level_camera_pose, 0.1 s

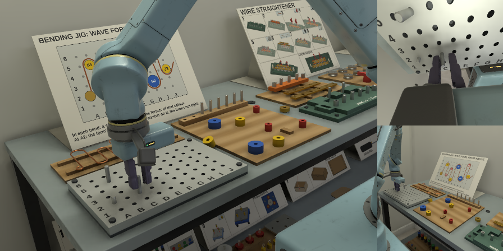R -114 322 568, 1 100 0, 80 -1 60, 16. Camera 368, -2 37 93, 100 6 0
R472580392501600500580499560016

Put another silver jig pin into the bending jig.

R472580392501600500580499560022
